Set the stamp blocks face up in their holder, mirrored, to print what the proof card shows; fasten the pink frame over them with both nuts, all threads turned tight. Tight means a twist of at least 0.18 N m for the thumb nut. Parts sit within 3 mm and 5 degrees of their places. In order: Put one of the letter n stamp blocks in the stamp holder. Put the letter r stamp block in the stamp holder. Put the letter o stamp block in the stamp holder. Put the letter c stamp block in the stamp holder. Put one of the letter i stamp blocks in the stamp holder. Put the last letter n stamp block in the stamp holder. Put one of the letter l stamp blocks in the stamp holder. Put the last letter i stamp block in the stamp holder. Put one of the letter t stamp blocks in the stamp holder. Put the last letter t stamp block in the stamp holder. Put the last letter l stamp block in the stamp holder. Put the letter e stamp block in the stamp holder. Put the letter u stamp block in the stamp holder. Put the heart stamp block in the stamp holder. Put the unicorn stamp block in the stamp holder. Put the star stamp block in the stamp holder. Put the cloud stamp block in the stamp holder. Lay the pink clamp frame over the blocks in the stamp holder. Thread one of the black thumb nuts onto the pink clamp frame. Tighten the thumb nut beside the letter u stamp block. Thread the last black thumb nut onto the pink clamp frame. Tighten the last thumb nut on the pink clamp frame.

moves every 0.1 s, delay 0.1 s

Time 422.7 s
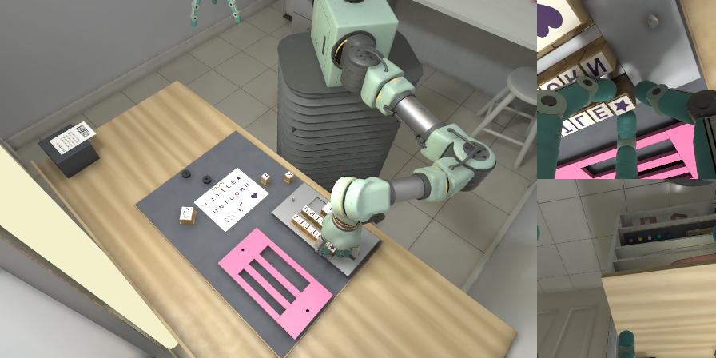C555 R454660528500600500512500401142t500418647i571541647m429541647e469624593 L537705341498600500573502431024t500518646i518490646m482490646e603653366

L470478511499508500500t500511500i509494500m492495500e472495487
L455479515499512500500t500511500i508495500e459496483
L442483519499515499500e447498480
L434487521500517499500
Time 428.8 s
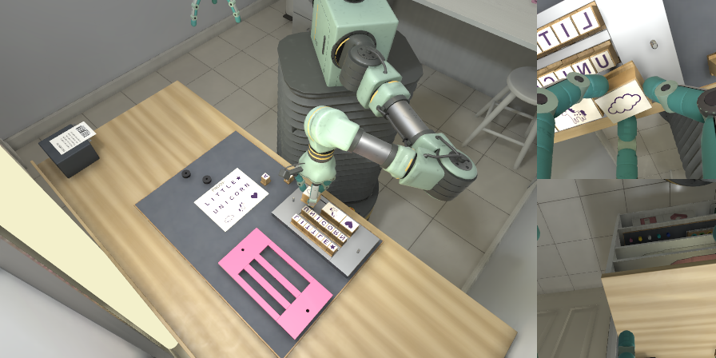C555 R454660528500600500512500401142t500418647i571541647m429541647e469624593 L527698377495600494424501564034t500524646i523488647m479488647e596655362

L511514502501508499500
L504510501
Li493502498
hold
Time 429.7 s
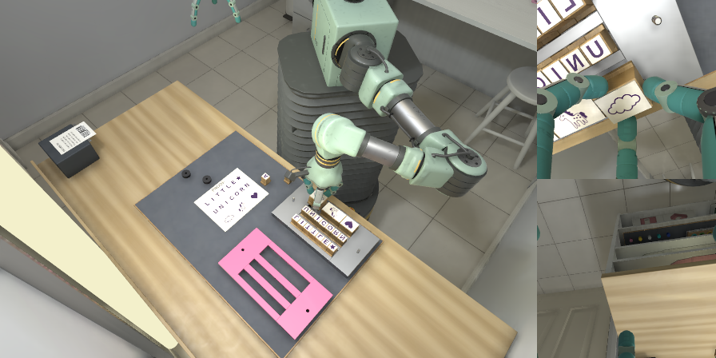C555 R454660528500600500512500401142t500418647i571541647m429541647e469624593 L530703378496600495428501570034t500524646i522487646m479488647e600656364

L504501495i493502498
L503502497
L503502500
L502501502t500498499
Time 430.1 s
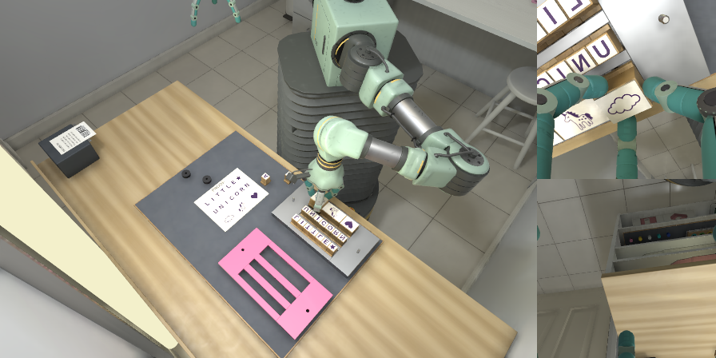C555 R454660528500600500512500401142t500418647i571541647m429541647e469624593 L531704376495600495429500570034t500524646i522487646m479488647e602656365

L502501502500500500500m508501497
L501501501501500499500
L500502500503500497500
L499502499505500495500
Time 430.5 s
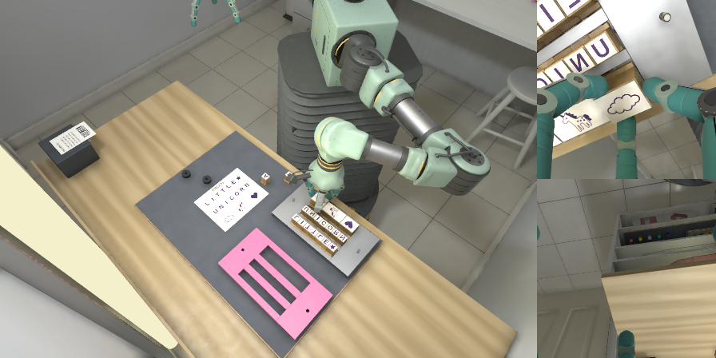C555 R454660528500600500512500401142t500418647i571541647m429541647e469624593 L531704376496600496429500570034t500524646i523487647m479488647e602656365

L498501499506500495500
L499500499504500496500
hold
hold
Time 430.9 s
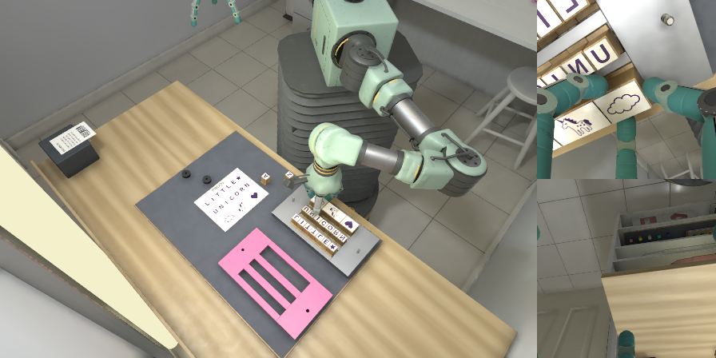C555 R454660528500600500512500401142t500418647i571541647m429541647e469624593 L530705376501600502429500570034t500524646i522487647m479488647e599655364

hold
Lt500499500
hold
hold
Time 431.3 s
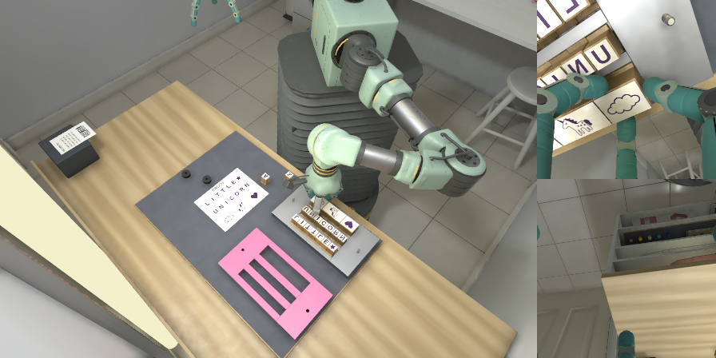C555 R454660528500600500512500401142t500418647i571541647m429541647e469624593 L531705376501600501429500570034t500524646i522487647m479488647e599655364

L501499501i496501499m504501499
Lt500500499i500499500m500500501
L502499502t500501500i501499500m499499500
L502498502500499500500t500503500i503498500m498498500
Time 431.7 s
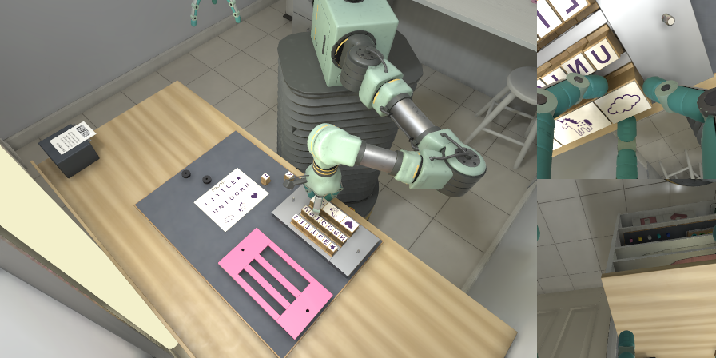C555 R454660528500600500512500401142t500418647i571541647m429541647e469624593 L531705376501600501429500570035t500525646i523487647m477487648e599655364

Lt500504500i504498500m497498499
L501495501
L501487501e497501498
L500477499500498500500t500504500i504498500m496498500
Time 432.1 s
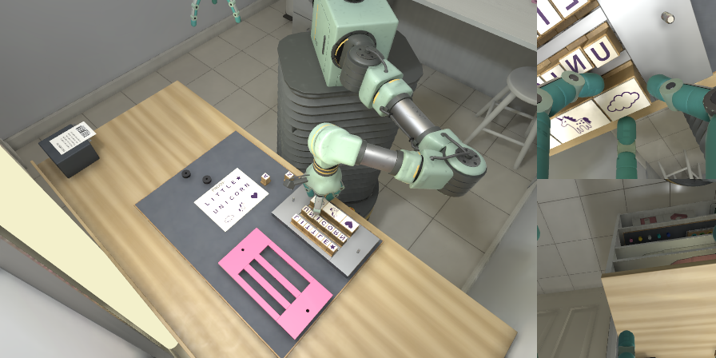C555 R454660528500600500512500401142t500418647i571541647m429541647e469624593 L531704376501600501428500570043t500528646i526485647m475486647e599655364

L497473491500486500500t500512501i510494500m489494500
L493474482500471500500t500520501i517490500m483490500
Re499500499 L489482472499456500500t500525501i521488500m478487500e487500494
L487490466499447499500t500527500i524487500m476486500e485503494
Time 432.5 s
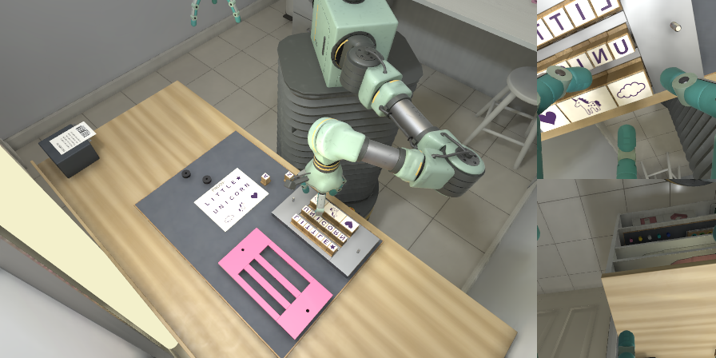C555 R454660528500600500512500401142t500418647i571541647m429541647e469624592 L529696371501600502413500549080t500548647i542476647m459477647e597654363

L486495463499442499500t500528500i524486500m476486500e485505494
L486498462499441499500t500525499i522487499m478487499e483503494
L486498462499440500500t500517499e482502494
L486498462499440500500t500507499e480502494
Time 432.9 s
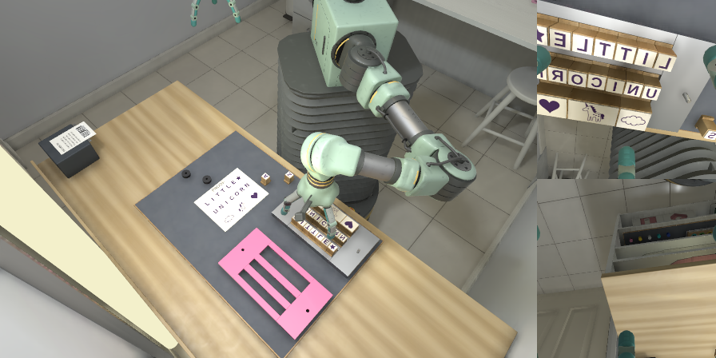C555 R454660528500600500512500401142t500418647i571541647m429541647e469624593 L525696360501600502400501494139t500578647i567461647m433462647e593655361

L486498462499440500500t500502500e479503494
L486498461499440499500
L485498461498440499500
L486499462498441499500
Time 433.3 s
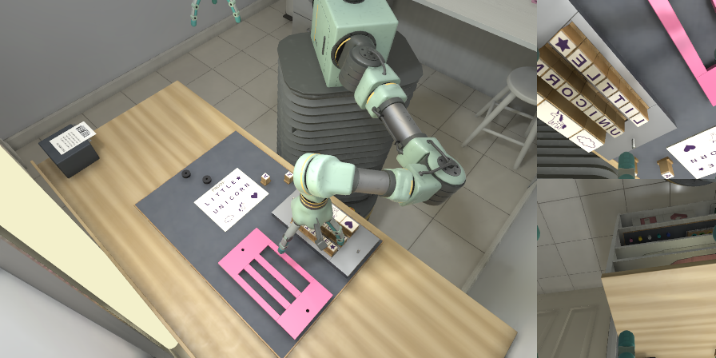C555 R454660528500600500512500401142t500418647i571541647m429541647e469624593 L519696345501600502433502426142t500583647i571459646m429459646e585656359

L485499462498441500500
L486499463499441500500
L486500463499441500500
L486500463499442500500
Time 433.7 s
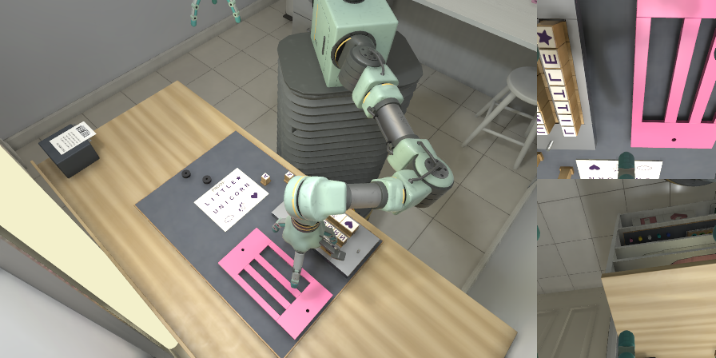C555 R454660528500600500512500401142t500418647i571541647m429541647e469624593 L515696333501600501493501400142t500582647i571459646m429459646e578654357

L486502462499442500500
L487503463499443500500
L488506468499450500500
L491508475499459500500
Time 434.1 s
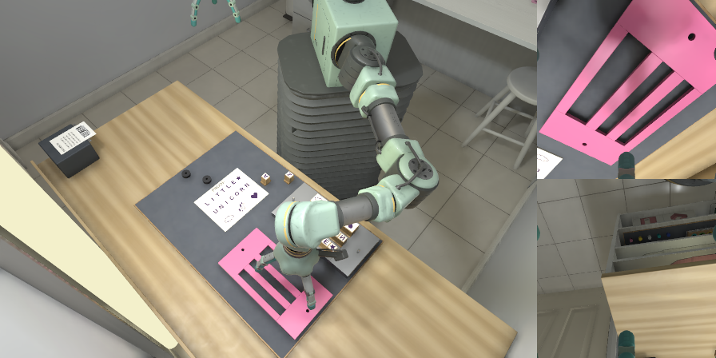C555 R454660528500600500512500401142t500418647i571541647m429541647e469624593 L510697320500600501554501416142t500582647i571459646m429459646e569653355

L495507485499474500500
hold
hold
hold
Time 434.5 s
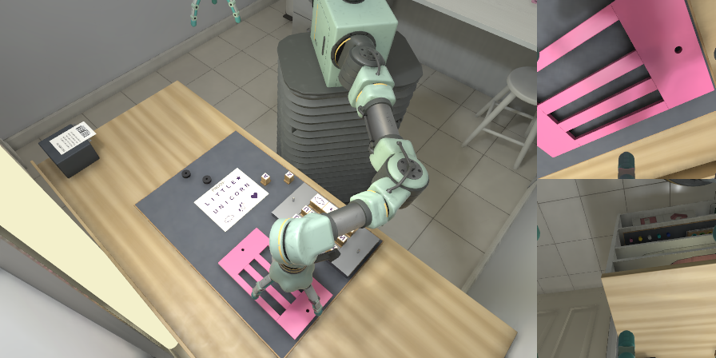C555 R454660528500600500512500401142t500418647i571541647m429541647e469624593 L509700316500600500572500431142t500582647i571459646m429459646e566652355

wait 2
Lt500504497i504498498m496498498
Lt500513492i512493493m487493493
Lt500521485i520489486m480488486
Lt500522484i520488485m480488485
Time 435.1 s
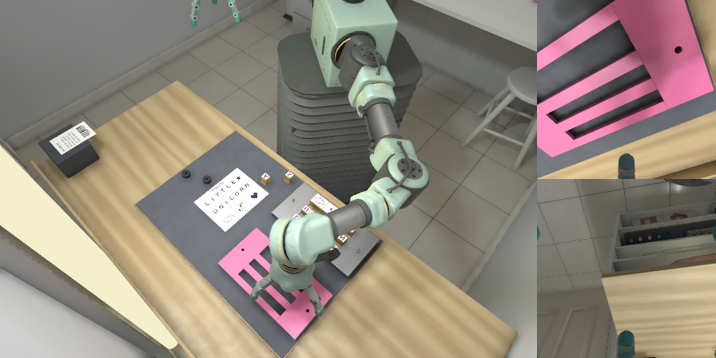C555 R454660528500600500512500401142t500418647i571541647m429541647e469624593 L509700316500600500572500430142t500591642i578455643m422455643e566652355

Lt500514488i514492488m486492488
hold
hold
hold
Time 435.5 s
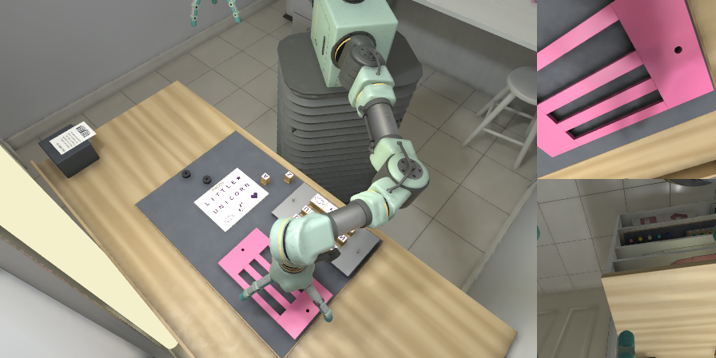C555 R454660528500600500512500401142t500418647i571541647m429541647e469624593 L509700316500600500572500430142t500609627i594446630m405445629e566652355

L500505501t500495504i496503503m504502503
L500513501t500487510i489507508m512507508
L500519501t500488511m511507509
L500521501t500496504i496502503m509505507
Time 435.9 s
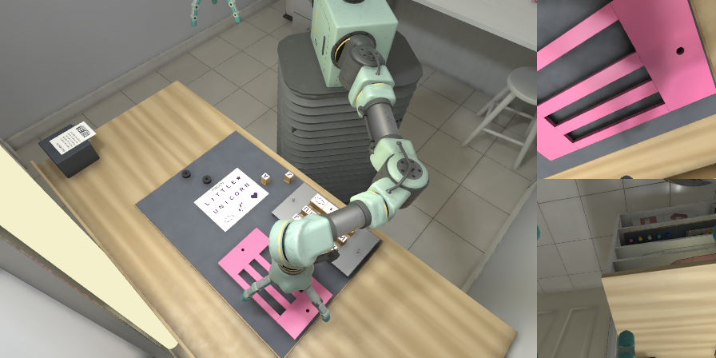C555 R454660528500600500512500401142t500418647i571541647m429541647e469624593 L508703316500600500572500430142t500598636i585451636m414450635e566652355

L500520501t500497503i497501503m504502503
L500519501t500497501i495502503m505503503
L501518502t500492504i490506506m509505505
L501516502t500499501i499501500m500499500
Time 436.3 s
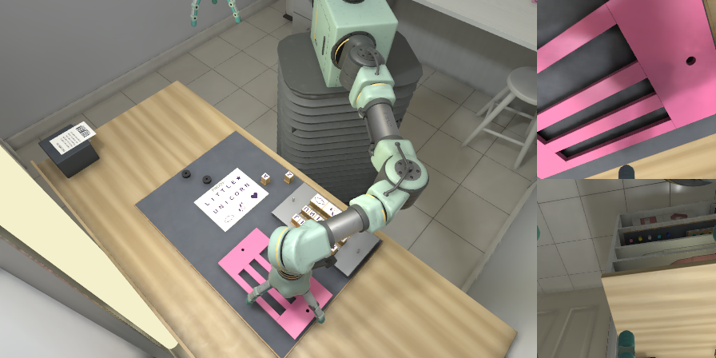C555 R454660528500600500512500401142t500418647i571541647m429541647e469624593 L508710316500600500572500430142t500594639i580454640m420454640e567653355

L501510501m498498499
L501504501
L501500501
Lt500495503i499501502m504503503
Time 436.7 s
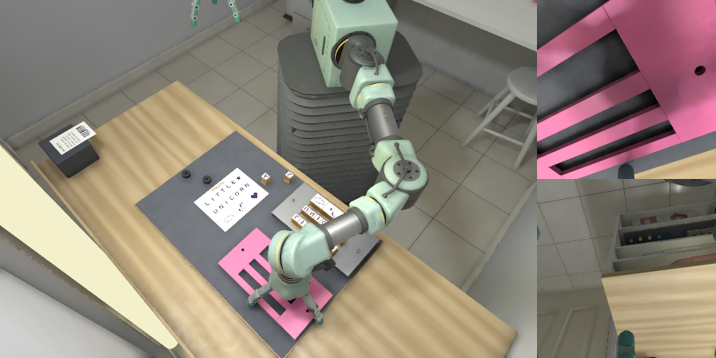C555 R454660528500600500512500401142t500418647i571541647m429541647e469624593 L508713316500600500572500430142t500595639i581453639m419452639e567653355

Lt500486507i492505506m511507507
Lt500487507i491505507m511507507
Lt500490505i490506506m510506505
Lt500503498i498500500m501500500
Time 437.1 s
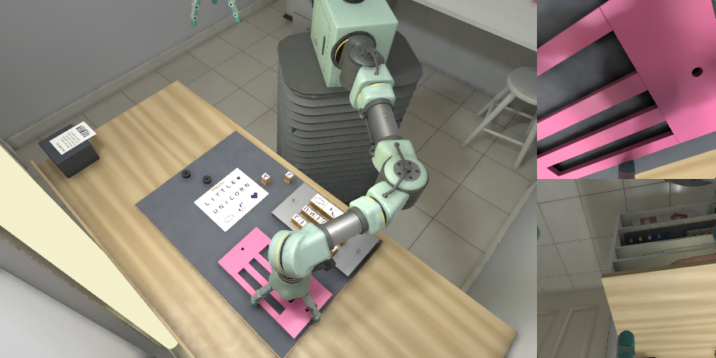C555 R454660528500600500512500401142t500418647i571541647m429541647e469624593 L508713316500600500572500430142t500585645i577456643m425457644e567653355

Lt500500499i492504503m507504503
Lt500494501i486508505m514507505
Lt500490503i483509506m517509506
hold
Lt500492503i484507506
L501497501
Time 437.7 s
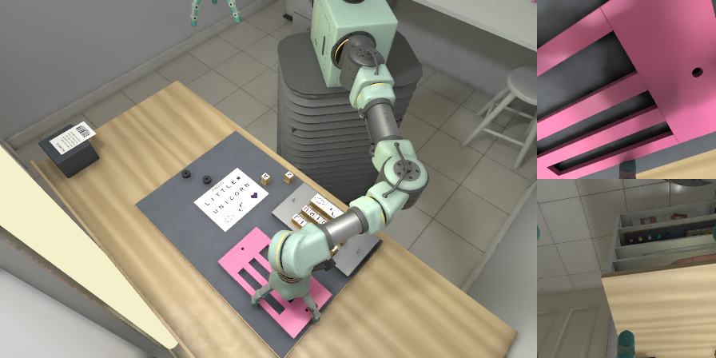C555 R454660528500600500512500401142t500418647i571541647m429541647e469624593 L508713316500600500572500430142t500585644i575458643m426459644e567653355

L501487501
L502475502
L507463507
L513458514
L523462523
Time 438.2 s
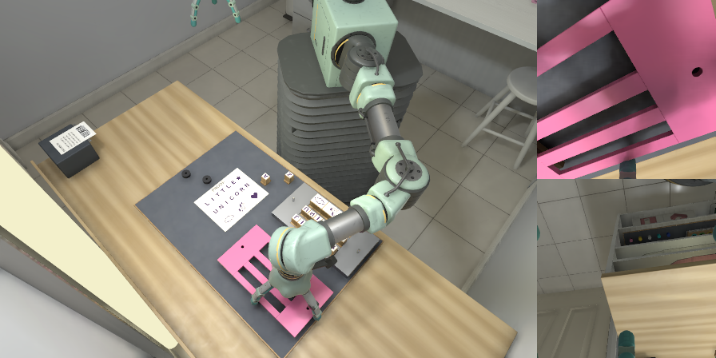C555 R454660528500600500512500401142t500418647i571541647m429541647e469624593 L509706317500600500572500430142t500585644i575458643m426459644e569653355

L532471531
L539482537i484506506m517506506e544509509
L542490541
L543495542
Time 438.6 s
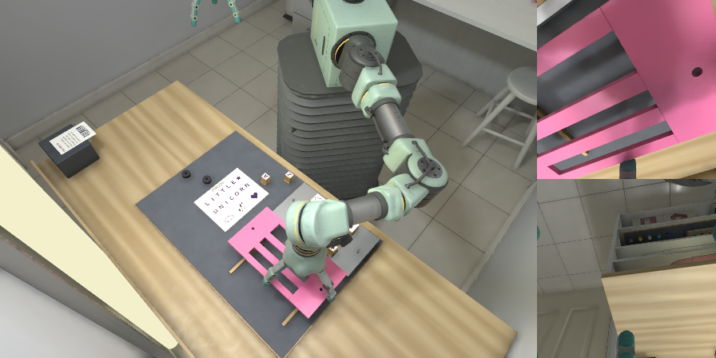C555 R454660528500600500512500401142t500418647i571541647m429541647e469624593 L519697327500600499572499430142t500585644i575458644m426459644e583655358

L542498542e548506515
L540499540e545503516
L538501537e542503517
L534503534e535505516
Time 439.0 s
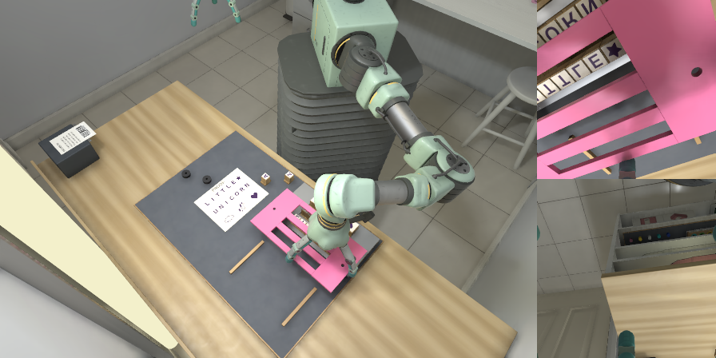C555 R454660528500600500512500401142t500418647i571541647m429541647e469624593 L532697340500600499572499430142t500585644i576458644m426459645e598657363

L530505530e532510516
L523508524e524510513
L517510517
L510507510
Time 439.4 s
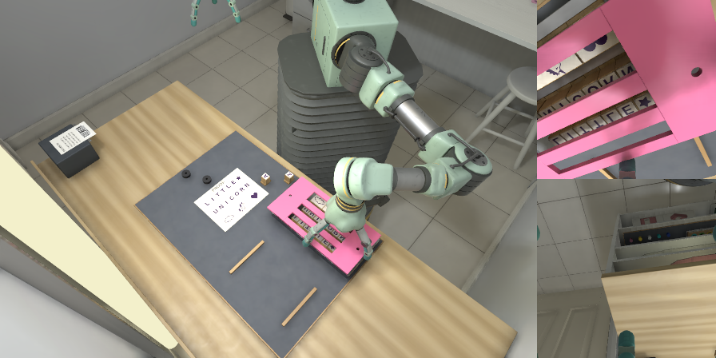C555 R454660528500600500512500401142t500418647i571541647m429541647e469624593 L541700349500600500572500430142t500585644i576458644m426459645e607660368

hold
hold
Li483505506
hold
hold
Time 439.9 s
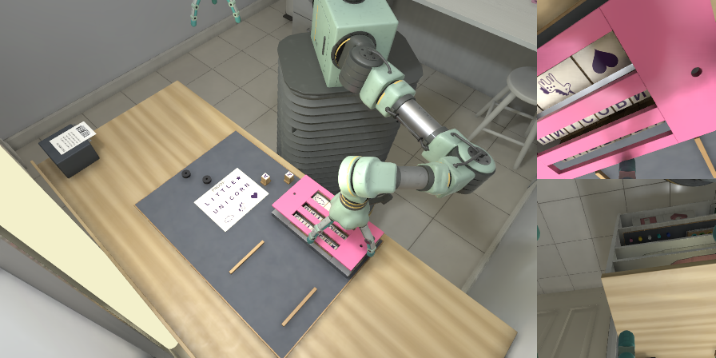C555 R454660528500600500512500401142t500418647i571541647m429541647e469624593 L543701351501600500572500430142t500585644i575457644m426458645e608660369

L501501501501499501500
L500503501
L500504501
L500503501
L501502501m517506506
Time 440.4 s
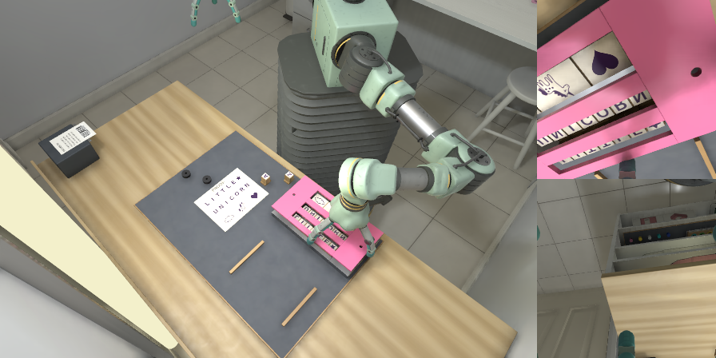C555 R454660528500600500512500401142t500418647i571541647m429541647e469624593 L543703351500600501572501431142t500584644i575457644m426458645e608661369

L501501501
L501501501
L501502501
L501504501
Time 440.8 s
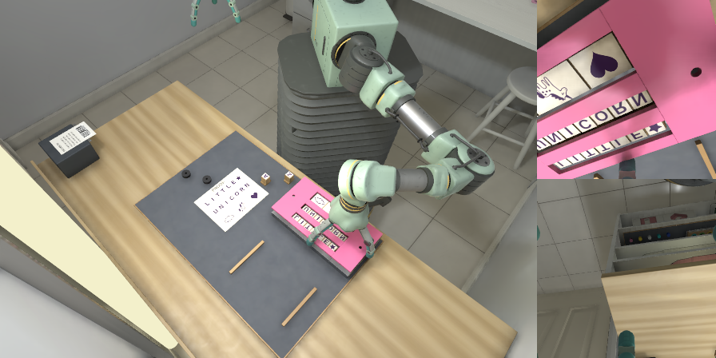C555 R454660528500600500512500401142t500418647i571541647m429541647e469624593 L543704351500600501572501431142t500584644i575457644m426458645e609662369

L501507502m518505505
L501508501
L501509501
L501509501
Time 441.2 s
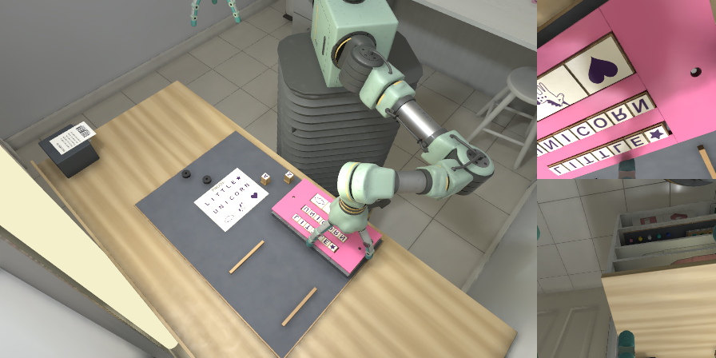C555 R454660528500600500512500401142t500418647i571541647m429541647e469624593 L543707351500600501572501431142t500584644i576457644m426458645e609663370

L500508501
L500505501
hold
hold
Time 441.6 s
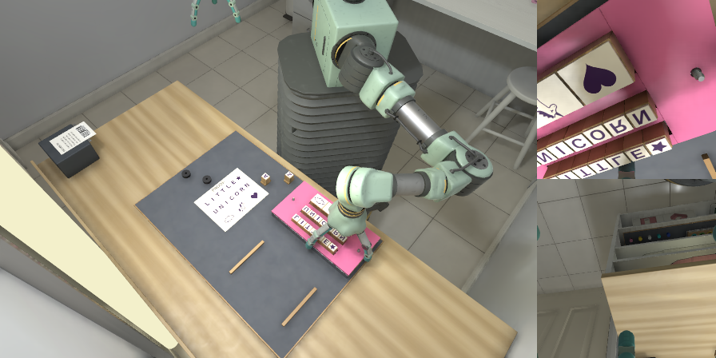C555 R454660528500600500512500401142t500418647i571541647m429541647e469624593 L543710351500600501572501431142t500584644i576457644m426458645e609664370

hold
L501499501t500496501i491502503m509503503
Lt500501500i500500501m500500501
Lt500502499i501499499m499499499
Lt500503498i502499498m498499498
Lt500504497i503498497m497498497
hold
Lt500504498
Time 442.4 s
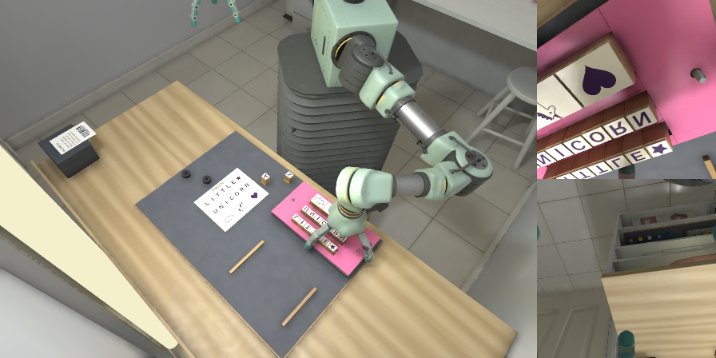C555 R454660528500600500512500401142t500418647i571541647m429541647e469624592 L543710351500600501572501431142t500588642i579455641m423456642e609664370

Li500499500
Lm499499500
Lt500501500
L501493501
L501483501
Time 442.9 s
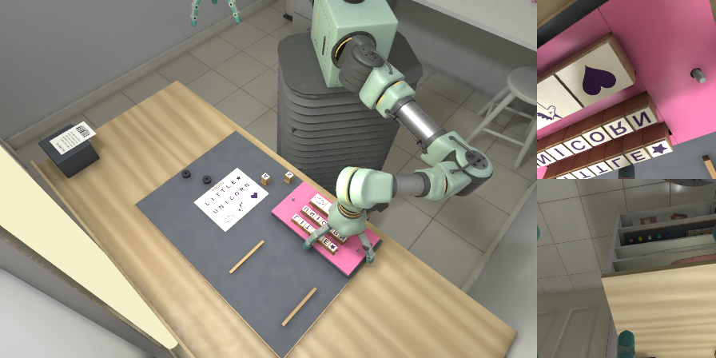C555 R454660528500600500512500401142t500418647i571541647m429541647e469624592 L543710351500600501572501431142t500592640i580454641m421454641e609664370

L501471501t500492505i493504505m508505505
L501462501t500488506i490506506m511507505
L495462505i490506505m511506504
L483469511500499500500t500493502i490506502m508505502
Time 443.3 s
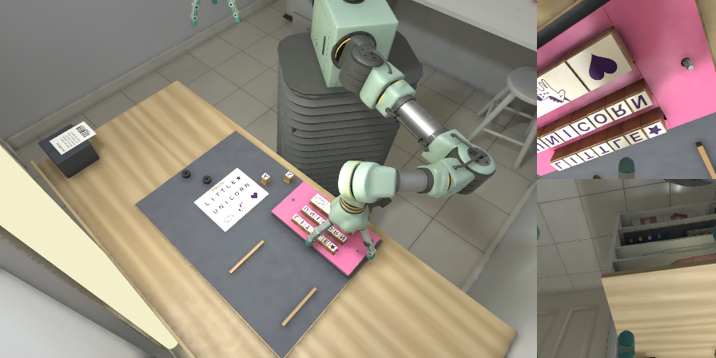C555 R454660528500600500512500401142t500418647i571541647m429541647e469624592 L543701351500600501572501431142t500583645i573458645m429459645e608659369

L466480520500497500500t500496501i490506501m511506501
L448489529500496500500t500496500i489506500m512507500
L436495536500495500500t500494500i490506500m511506500
L430498540500495500500t500490500i490506500m510506500
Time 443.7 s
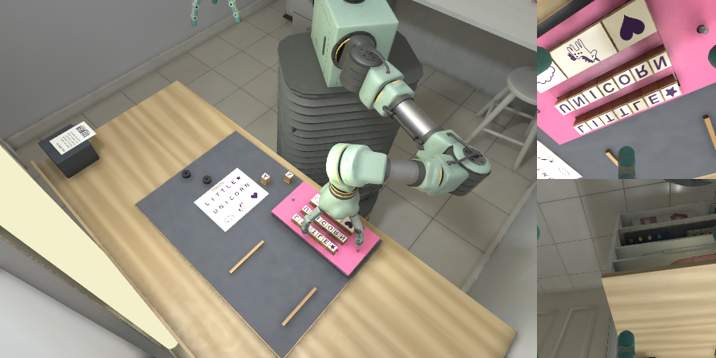C555 R454660528500600500512500401142t500418647i571541647m429541647e469624592 L531695357500600501575501433126t500577646i560465647m442467646e595657362

L428498542500495500500t500490500i490506500m511506500
L428498542499495500500t500490500i490506500m511506500
L428498542500495500500t500491500i490506500m511506500
L429498542500495501500t500491500i490506500m511506500
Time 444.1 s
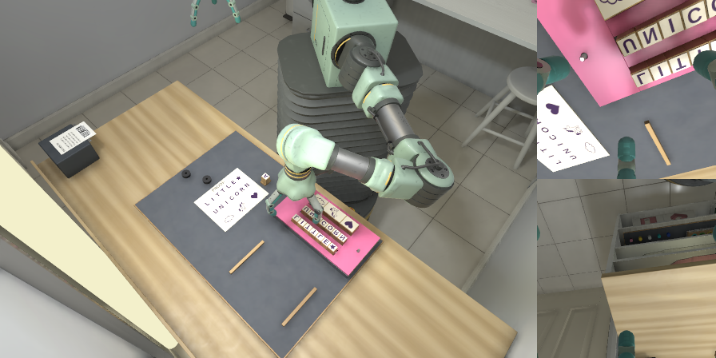C555 R454660528500600500512500401142t500418647i571541647m429541647e469624593 L507695370501600500578500438099t500564647i548473647m454473646e570653356

L430499541500495501500t500491500i490506500m510506500
L433499540500495501500t500491500i490506500m510506500
L436500537500495501500t500490500i490506500m510506500e426488512
L440501535500496501500t500491500i490506500m510506500e431488516
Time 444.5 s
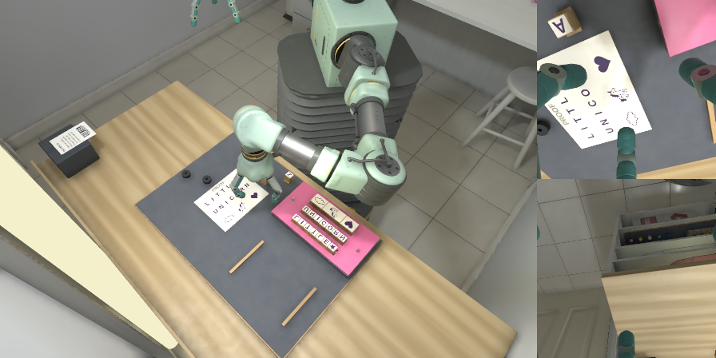C555 R454660528500600500512500401142t500418647i571541647m429541647e469624593 L484695382500600500582500442073t500553647i536479647m466480647e545648356

L444502533500496501500t500488500i489506500m509505500e438491518
L448503531500496501500t500488500i495502500m504502500e442497520
L453505528500496500500t500488500i495502500m503502500e447501521
L457507525500497500500t500488500i497502500e453503521
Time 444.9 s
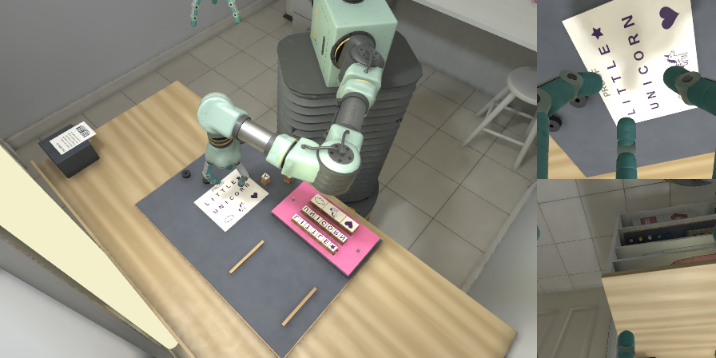C555 R454660528500600500512500401142t500418647i571541647m429541647e469624593 L465697393500600500584500446049t500538647i526485647m475485647e525646362

L465511521t500499499i496502499m503502499e462503519
L474513516500498501500t500496498i491506497m508505497e473506514
L484512510t500499500i499501500m501500500
L492507506t500493499i496503498m504502498
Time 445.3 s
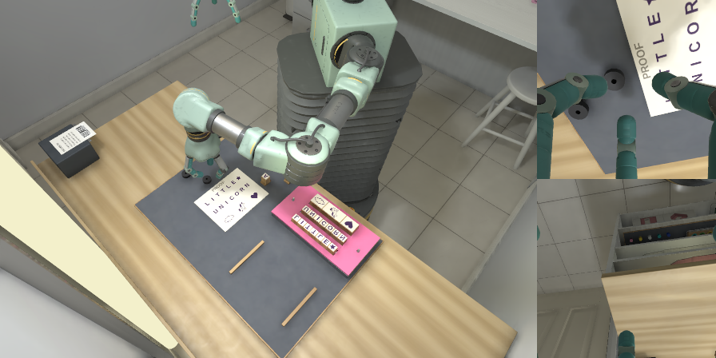C555 R454660528500600500512500401142t500418647i571541647m429541647e469624593 L453701399501600500586499448036t500531645i520488645m480489645e515647367

Lt500490498i492504497m508504497
Lt500500501i503498501m497499501
Lt500499500i499500500m501501500
Lt500503502i507496503m493496503
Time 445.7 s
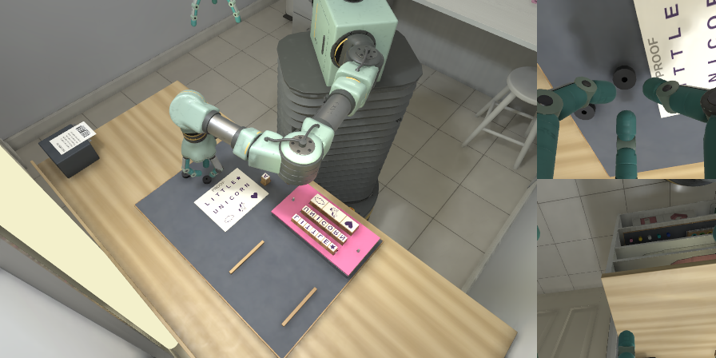C555 R454660528500600500512500401142t500418647i571541647m429541647e469624593 L451702400500600500586500449029t500526645i518490645m482490645e514648367

L501500500
L500506501
L499514501
L499520502
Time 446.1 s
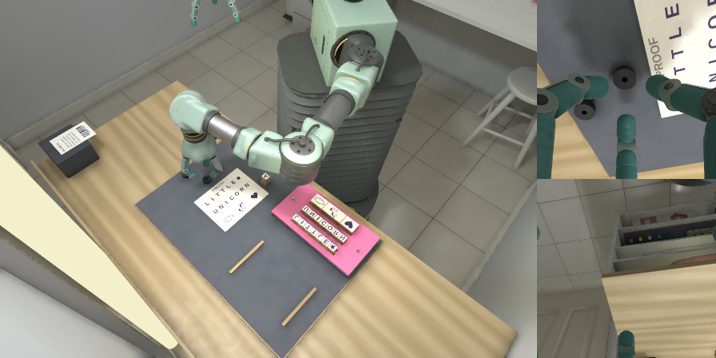C555 R454660528500600500512500401142t500418647i571541647m429541647e469624593 L451703400500600500586500449037t500527647i522487647m477487647e514649367

L500522501
L500520501i501500500
L501518501t500496500i496502500m504502500
L501511501t500495500i495503500
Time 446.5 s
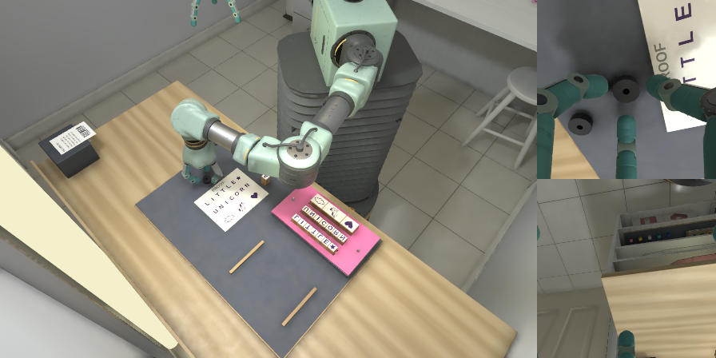C555 R454660528500600500512500401142t500418647i571541647m429541647e469624593 L451711400500600500586500449037t500527647i523487647m477487647e514653368

L501505501t500495500m504503500
Lt500495500i495503500m504503500
Lt500495500i495503500m504503500
Lt500495500i495503500m505502500
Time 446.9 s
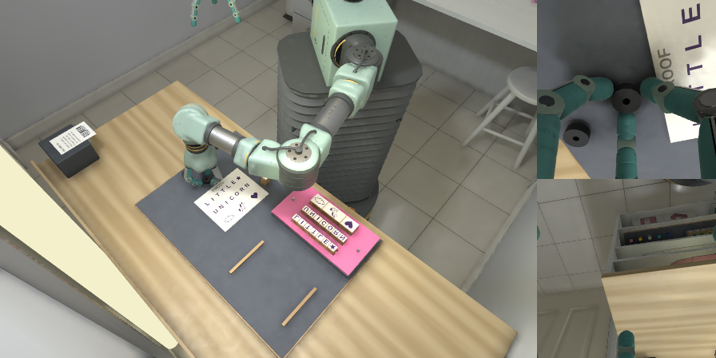C555 R454660528500600500512500401142t500418647i571541647m429541647e469624593 L451713400500600500586500449025t500520647i517490647m482490647e514654368

Lt500499500i499501500m502501500
Lt500497498i495503497m505502497
Lt500493496i491505494m509505495
Lt500491496i488507493m511507494
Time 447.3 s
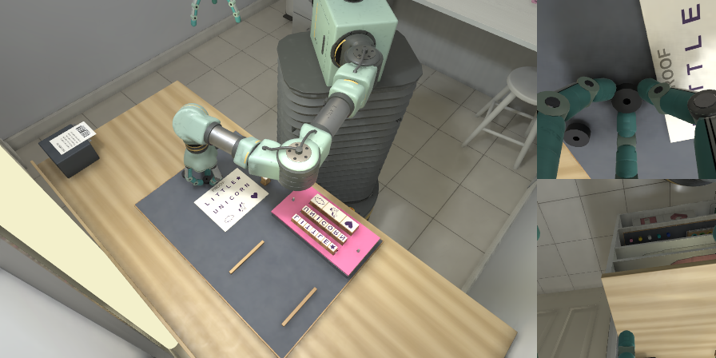C555 R454660528500600500512500401142t500418647i571541647m429541647e469624593 L451713400500600500586500449021t500519647i516491647m484491647e514654368

L501497500
L502488500
L505477499m511505495
L511465498499499500500
